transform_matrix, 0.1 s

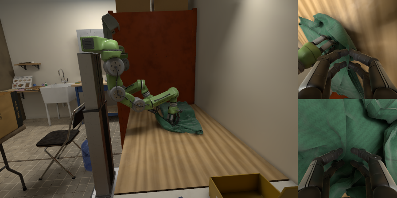R 492 -32 18, 0 0 -100, -80 -60 0, 18, tips 18 -17 147, 18 16 147, -18 15 147, -18 -16 147. L 356 5 117, 44 -3 -90, -81 41 -41, 0, tips 18 9 145, 18 -4 143, -18 -8 145, -18 7 144. Base. Camera 245 -1193 533, 5 97 -25, 100 -6 -5
right matrix: 0.598 -0.801 -0.001 0.492 -0.801 -0.598 -0.004 -0.032 0.002 0.003 -1.000 0.018; gripper: 0.018; thumb: 0.018 -0.017 0.147; index: 0.018 0.016 0.147; middle: -0.018 0.015 0.147; ring: -0.018 -0.016 0.147
left matrix: -0.375 -0.815 0.442 0.356 -0.913 0.406 -0.026 0.005 -0.159 -0.414 -0.896 0.117; gripper: 0.000; thumb: 0.018 0.009 0.145; index: 0.018 -0.004 0.143; middle: -0.018 -0.008 0.145; ring: -0.018 0.007 0.144
base: 0.000 0.000 0.000

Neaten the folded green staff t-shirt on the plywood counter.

right matrix: 0.599 -0.801 -0.002 0.492 -0.801 -0.599 -0.003 -0.032 0.001 0.004 -1.000 0.018; gripper: 0.025; thumb: 0.018 -0.023 0.147; index: 0.018 0.020 0.147; middle: -0.018 0.019 0.147; ring: -0.018 -0.020 0.147
left matrix: -0.356 -0.832 0.426 0.357 -0.922 0.388 -0.013 0.004 -0.155 -0.397 -0.905 0.118; thumb: 0.018 -0.011 0.134; index: 0.018 0.021 0.127; middle: -0.018 0.023 0.126; ring: -0.018 -0.022 0.127
